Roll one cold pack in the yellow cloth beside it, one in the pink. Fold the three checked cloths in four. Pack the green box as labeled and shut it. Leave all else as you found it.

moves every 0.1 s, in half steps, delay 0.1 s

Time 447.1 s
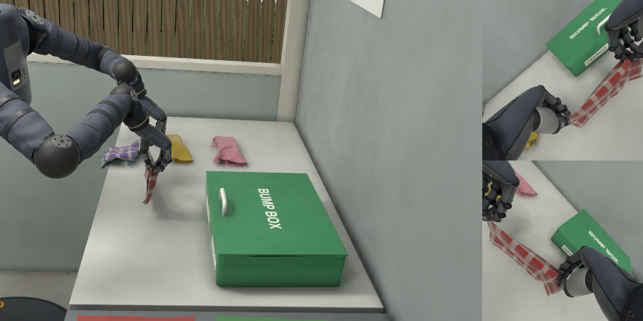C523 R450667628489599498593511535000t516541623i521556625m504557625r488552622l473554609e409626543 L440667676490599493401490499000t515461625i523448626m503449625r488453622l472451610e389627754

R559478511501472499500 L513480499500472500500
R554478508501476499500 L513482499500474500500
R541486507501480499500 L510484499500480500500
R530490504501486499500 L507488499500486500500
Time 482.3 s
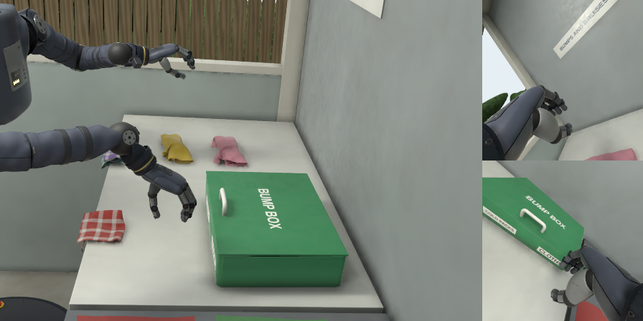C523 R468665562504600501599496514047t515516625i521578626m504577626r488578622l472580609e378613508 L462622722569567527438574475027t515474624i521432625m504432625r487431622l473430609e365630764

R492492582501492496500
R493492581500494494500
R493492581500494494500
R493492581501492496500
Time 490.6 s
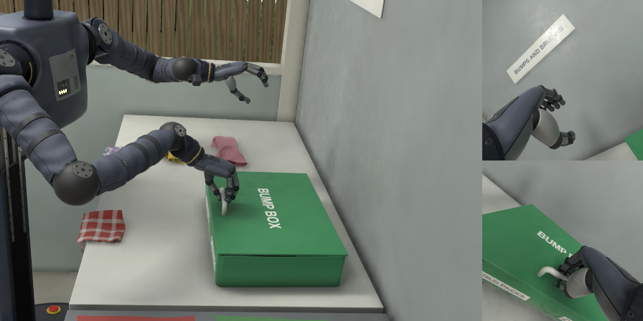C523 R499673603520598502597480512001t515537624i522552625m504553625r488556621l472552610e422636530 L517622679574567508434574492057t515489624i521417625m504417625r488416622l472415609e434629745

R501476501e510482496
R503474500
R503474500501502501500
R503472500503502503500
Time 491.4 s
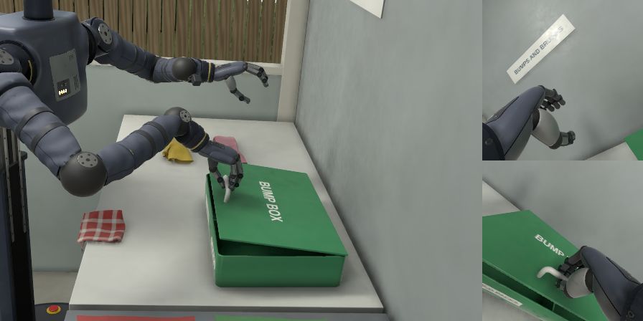C523 R501663603518598502598482512001t516537624i522553625m504553625r488556621l473552610e425630530 L517622678574567508434574492057t515489624i521417625m504417625r488416622l472415609e434630745

R506476500501502501500
R506478500
R504480501501502501500
R503486500
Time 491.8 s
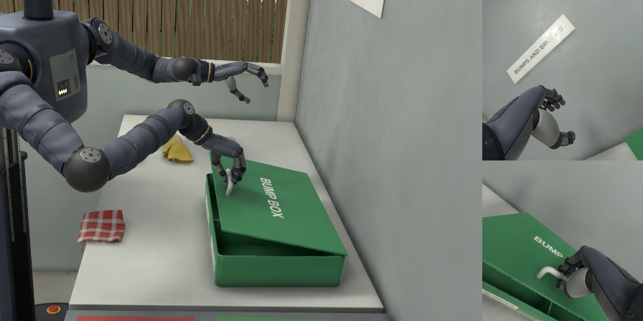C523 R502659603517599502598483512001t516537624i522552625m504553625r488556621l473552610e427628531 L517622679574567508434574492057t515489624i521417625m504417625r488416622l472415609e434630745

R503490500
R500494500
hold
hold
R500492500503502500500
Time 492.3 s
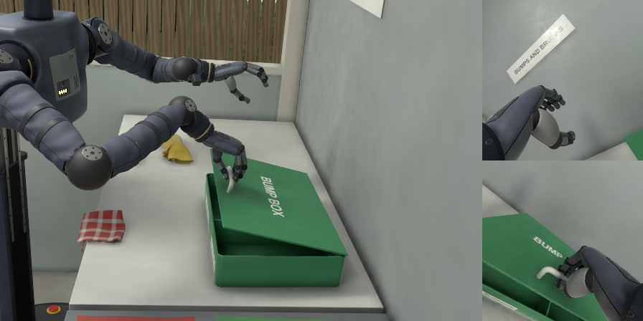C523 R503658603516599501598484512000t516537624i522552625m504553625r488556621l473552610e428627532 L517622679574567508434574492057t515489624i521417625m504417625r488416622l472415609e434630745

R504484501
R510472501501502501500
R513466501
R516462501503502503500
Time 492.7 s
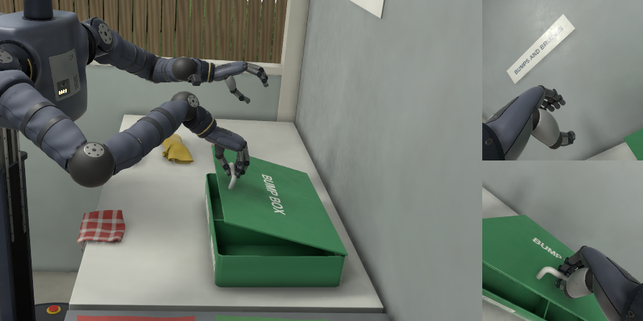C523 R504654604515599502598485511000t516537624i522552625m504553625r488556621l473552610e429625532 L517622678574567508434574492057t515489624i521417625m504417625r488416622l472415609e434630745

R517462503501502504500e518472510
R520460503e518468510
R520460503501502501500
R521460501503502503500
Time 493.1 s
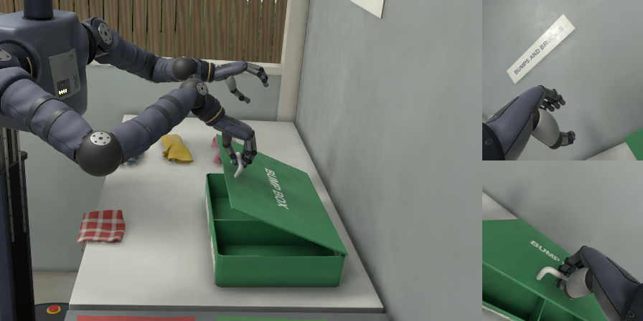C523 R508646604513599501599487511000t516538624i522552625m504553624r488556621l473553610e433620534 L517622678574567508434574492057t515489624i521417625m504417625r488416622l472415609e434629745

R523462503
R524460504501502501500
R525462503500502503500
R525464503500502503500
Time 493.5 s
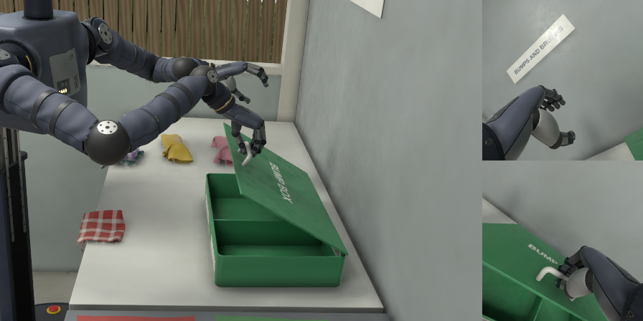C523 R513639605511599501599489511000t516538624i522552625m504552624r488556621l473553610e436615538 L517622678574567508434574492057t515489624i521417625m504417625r488416622l472415609e434629745

R525466503503502503500
R528466503503502503500
R528466503501502501500
R530466504501502501500
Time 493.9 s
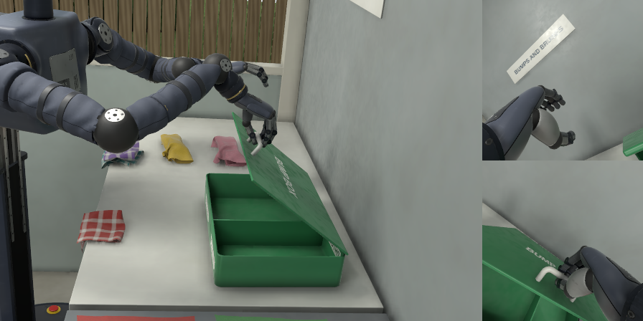C523 R519632605508600501599492511000t516538624i522552625m504552624r488555621l473554610e440609542 L517622678574567508434574492057t515489624i521417625m504417625r488416622l472415609e434629745

R531468503501502501500
R531468503501502501500
R531470503501502501500
R531472503503502503500t503521491m501499499r500499500l502493497
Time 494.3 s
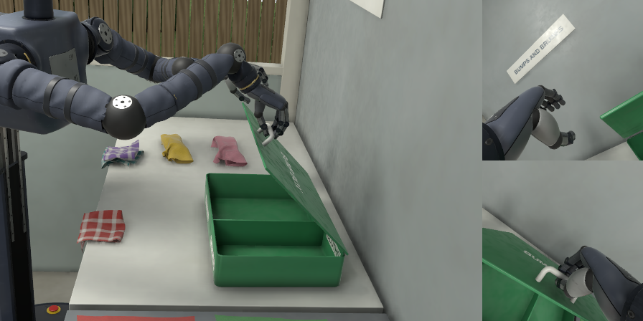C523 R526626606506600501599494512000t516539623i522552625m504552624r488555621l473554610e443604548 L517622679574567508434574492057t515489624i521417625m504417625r488416622l472415609e434629745

R528474503
R523480503501504501500
R514484503
R507488501
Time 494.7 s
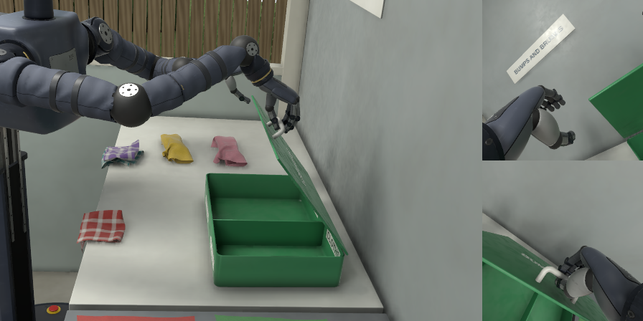C523 R532622607503600501599497511000t516539623i522551625m505552624r488555621l473554610e445599555 L517623679574567508434574492057t515489624i521417625m504417625r488416622l472415609e434629745

R500492500501502499500
hold
hold
Rm500499500r500498499l503493497 L499498490
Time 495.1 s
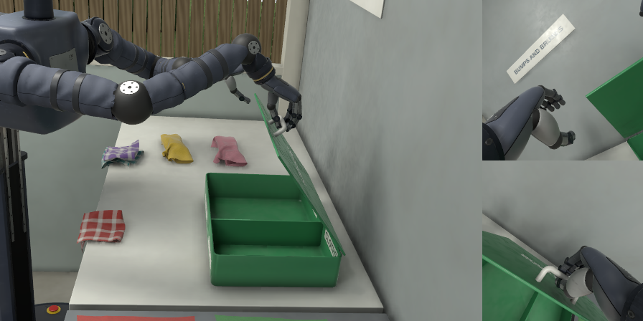C523 R533622607503600501599497512000t516539623i522552625m505552624r488555621l473553610e446598556 L517622678574567508434574492057t515489624i521417625m504417625r488416622l472415609e434629745

L501498479
L506498463
L508498455
L508496449
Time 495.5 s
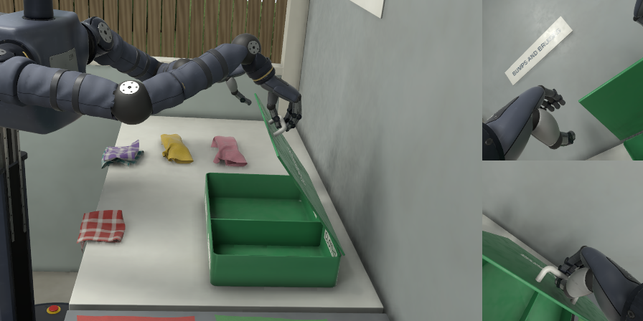C523 R533622607503600501599497512000t516539623i522551625m505551624r488554621l473553609e446598556 L518622673574567508433574492057t515489624i521417625m504417625r488416622l472415609e437633741

L507496448
L504496448
L503498452
L504500456e527512456
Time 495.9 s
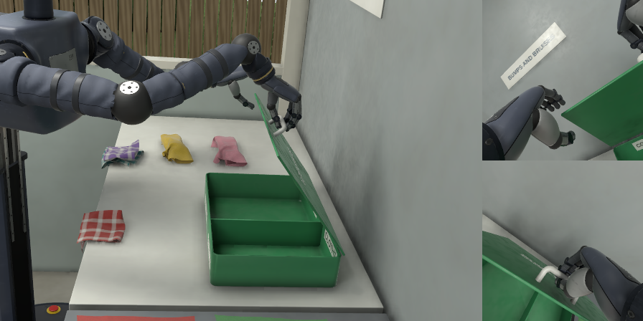C523 R533622607503600501599497512000t516539623i522551625m505551624r488554621l473553609e446598556 L520622662574567508433574492057t515489624i521417625m504417625r488416622l472415609e444640729

L504500459e525508458
L503498463500500500500e521508462
L501498467
Rt501521491m500501500 L500498475
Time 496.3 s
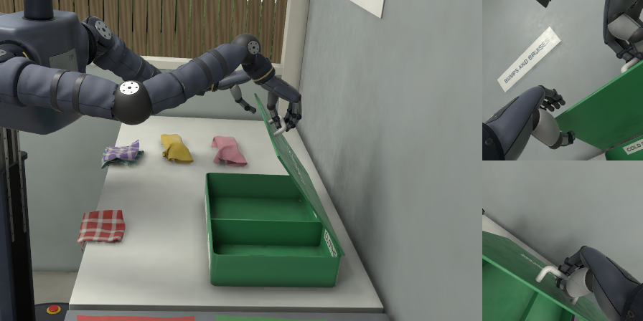C523 R533622607503600501599497512000t516539623i522551625m505551624r488554621l473553609e446598556 L521622654574567508433574492057t515489624i521417625m504417625r488416622l472415609e449642720

L499500484
L499498493
Ri498488495m500496498l503494497
hold
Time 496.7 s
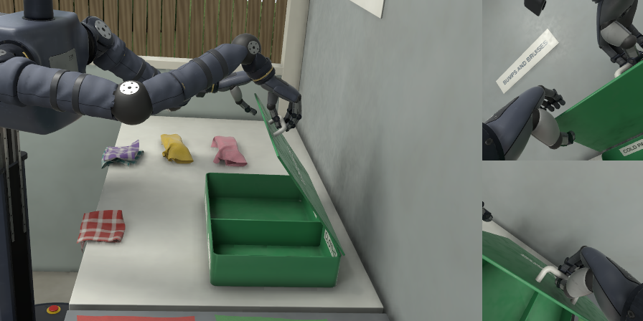C523 R533622607503600501599497512000t516539623i522551625m505552624r488554621l473553609e446598556 L521622651574567508433574492057t515489624i521417625m504417625r488416622l472415609e451643716

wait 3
Rt501520492m500498499r500498499l502495498
L497498500
hold
hold
Lt500494500i500504500m500504500r500504500l500504500
L499500501t500487500i500512500m500512500r500512500l500512500
Lt500487500i500512500m500512500r500512500
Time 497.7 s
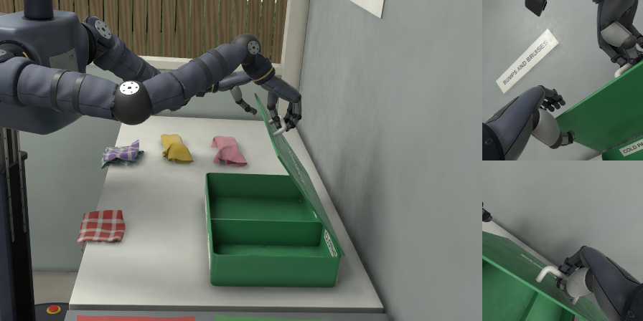C523 R533622607503600501599497511000t516539623i522551625m504551624r488554620l473554609e446598556 L521622651574567508433574492052t515486624i521419625m504419625r488418622l472417609e451643716

Lt500489500i500512500m500512500r500512500l500511500
Lt501500500i500501500m500501500r500506500l500505500
Lt501495499i500503499m500501499r500505500l500505500
Lt500498500i500503500m500503500
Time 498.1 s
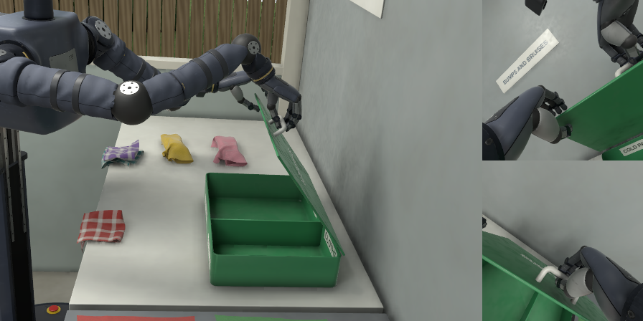C523 R533622607503600501599497511000t516539623i522551625m504551624r488554620l473554609e446598556 L521622651574567508433574492031t515476624i521430625m504430625r488432622l472430609e451643716

hold
Lt500502500i500499500m500499500
Lt500495499i500502499m500501499
Lt500499500i500501500m500501500
Lt500497500i500502500
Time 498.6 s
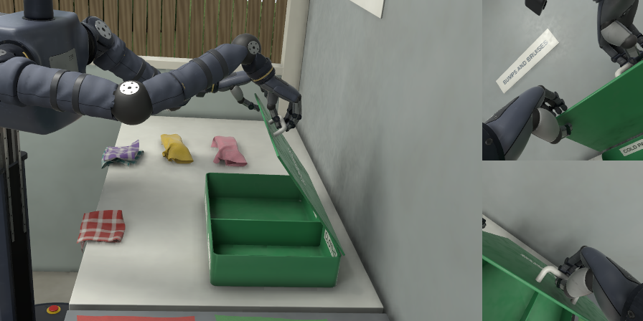C523 R533622607503600501599497511000t516539623i522551625m504551624r488554620l473554609e446598556 L521622651574567508433574492024t515472624i521433625m504432625r488434622l472432609e451643716

L499500499t500495499i500503500m500502500r500505500l500505500
Lt501490498i500505499m500503499r500500499l500499500
Li500505499m500503499r500505500l500504500
Lt500503501i500498500m500499500r500497500l500497500
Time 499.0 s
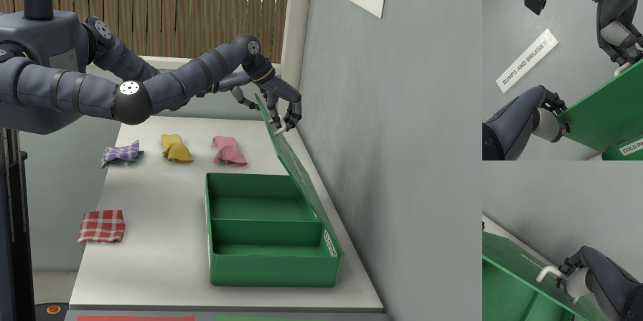C523 R533622607503600501599496511000t516539623i522551625m504551624r488554620l473554609e446598556 L521622651574567508433574492017t515468623i521438624m504436625r488436621l472434609e451644716

L500498500t499506502i500496501m500498501
Rt501519492m500497498r501498499l501495498 Lt499507502
Lt500503501
L499502501
Lt500499499
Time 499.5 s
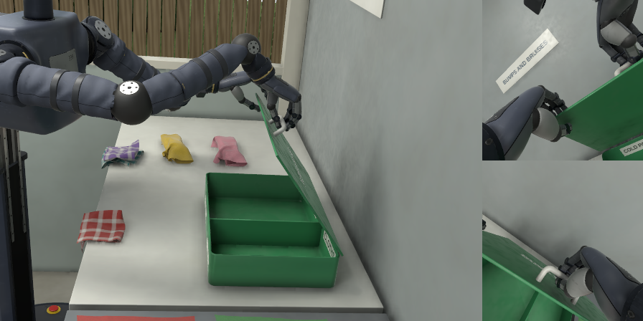C523 R533622607503600501599497511000t516539623i522551625m504550623r488554620l472553609e446598556 L522622651574567508433574492024t515473625i521435625m504434625r488434622l472432609e451644716

hold
hold
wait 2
R500500500497500500500t500510497i499494498m500499500r500499500l501497499
Rt501500500i500499500m500499500r500500501l500500501
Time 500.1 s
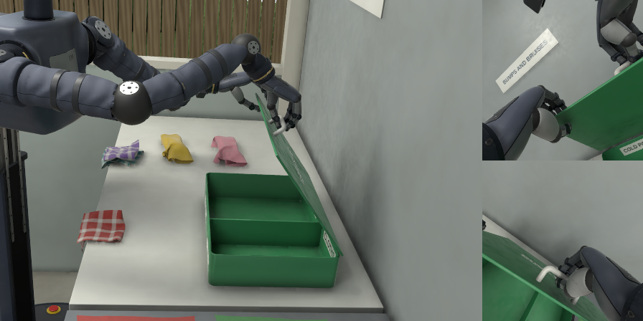C523 R533622607503600501599497511000t516539623i522551625m504550623r488553620l472553609e445598556 L522622651574567508433574492023t515472624i521435625m504434625r488433622l472432609e451644716

R500498500t500498500i500502500m500502500r500502500l500502500
Rt500498500i500503500m500503500r500503500l500503500
Rt500497500i500504500m500505500r500505500l501501499
Rt500493500i500511500m500510501r500509500l499511500
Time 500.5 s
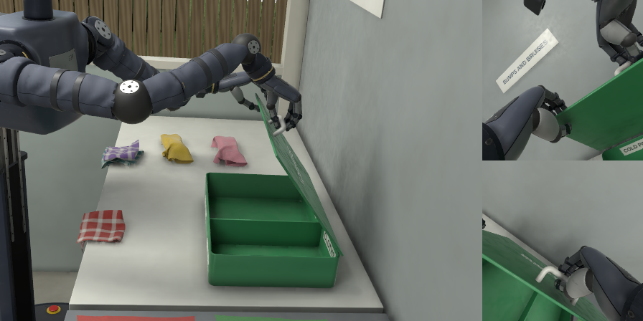C523 R533622607503600500599497512002t516536624i522554625m504552623r488556620l472555609e446598557 L521622651574567508433574492023t515472624i521435625m504434625r488433622l472432609e451644716

R500500500t499488500i500512500m500512501r500510501l500509500
Rt499488500m500510501r499508501l500508500
Rt499495500m500506501l500507500
Rt500501500i499502500
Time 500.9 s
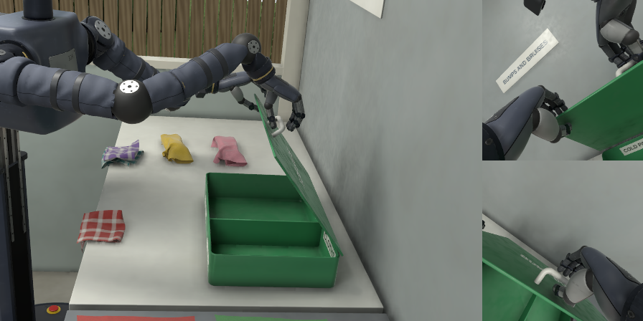C523 R533621607503600500599497511026t515524624i522566625m504565624r488566621l473564609e446598557 L521622651574567508433574492023t515473624i521435625m504434625r488433622l472432609e451644716

Rr500501500
R500498500 Lt501499500
Rm500501500
R503498500
hold
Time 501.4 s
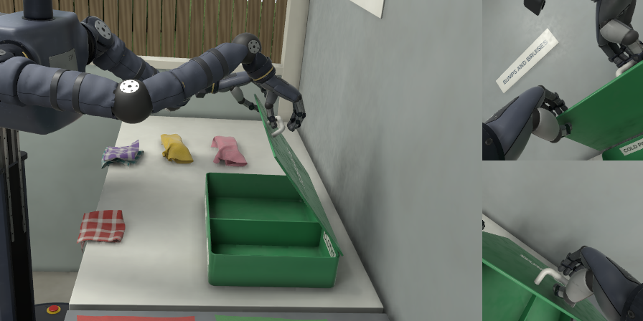C523 R533621607503600500599497511025t515526624i521567625m504567625r488567622l472569609e446598557 L521622651574567508433574492023t515473624i521435625m504434625r488433622l472432609e451644716

hold
R500494500
R500486500
R500476500 Lt500498500
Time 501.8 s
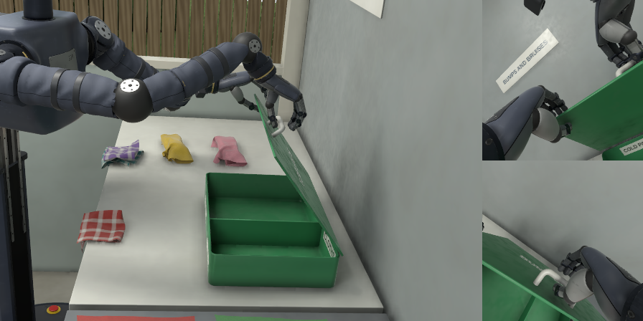C523 R533621607503600500599497511026t515526624i521567625m504567625r488567622l472569609e446597557 L521622651574567508433574492023t515473624i521435625m504434625r488433622l472432609e451644716

R500466500
R499462499
R497462500 Lt500498500
R493468499501500499500e499478493
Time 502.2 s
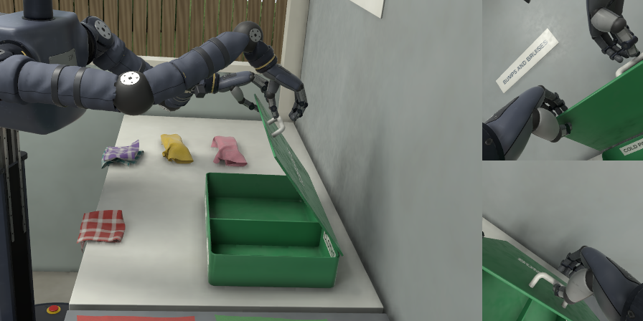C523 R533613607503600500599497511026t515526624i521567625m504567625r488567622l472569609e446594559 L521622651574567508433574492023t515472624i521435625m504434625r488433622l472432609e451644716

R489474494501500496500
R476478482500502494500
R455484466501504493500
R436488453503504492500
